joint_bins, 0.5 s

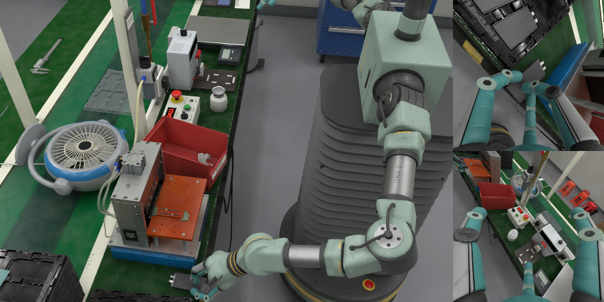R joints 45 71 0 126 -108 89 -102, 446 -295 407, 67 57 -48, 60 -79 -9, 142, tips 0 -82 147, 71 41 147, -71 41 147. L joints 20 79 -42 91 -120 30 8, 513 556 26, 68 -2 -73, 73 -2 68, 21, tips 0 -5 140, 23 -7 146, -25 -8 146. Torso joints 308. Camera 363 1104 1061, 9 -70 -71, -99 -14 1

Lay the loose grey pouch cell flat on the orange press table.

128 128 128 128 128 128 128 255 128 128 128 128 128 128 128 128 128 146 150 139 149 141 161 118 11 128 128 128 128 128 128 128 128 128 128
